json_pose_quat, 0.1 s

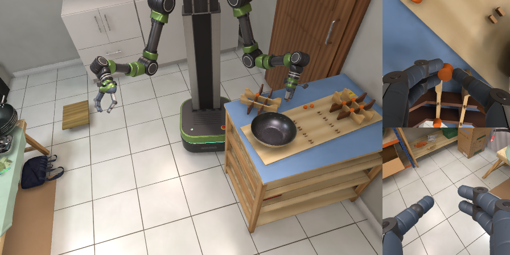R 645 -525 268, 79 -20 -57, -25 -97 0, 32, tips 0 -25 146, 12 24 147, -12 24 147. L 484 467 106, -4 3 -100, 84 -53 -5, 12, tips 0 16 145, 12 -12 147, -12 -14 146. Base. Camera 1598 -10 1206, -65 -6 -76, 1 100 -8
{"right": {"position": [0.645, -0.525, 0.268], "rotation": [0.057, 0.880, -0.110, 0.458], "gripper": 0.032, "thumb": [0.000, -0.025, 0.146], "index": [0.012, 0.024, 0.147], "middle": [-0.012, 0.024, 0.147]}, "left": {"position": [0.484, 0.467, 0.106], "rotation": [0.024, -0.875, -0.483, 0.007], "gripper": 0.012, "thumb": [0.000, 0.016, 0.145], "index": [0.012, -0.012, 0.147], "middle": [-0.012, -0.014, 0.146]}, "base": [0.000, 0.000, 0.000]}

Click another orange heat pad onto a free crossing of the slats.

{"right": {"position": [0.645, -0.525, 0.267]}, "left": {"position": [0.466, 0.401, 0.106], "rotation": [0.024, -0.903, -0.428, 0.011], "gripper": 0.000, "thumb": [0.000, 0.003, 0.140], "index": [0.012, -0.002, 0.142], "middle": [-0.012, -0.006, 0.143]}}
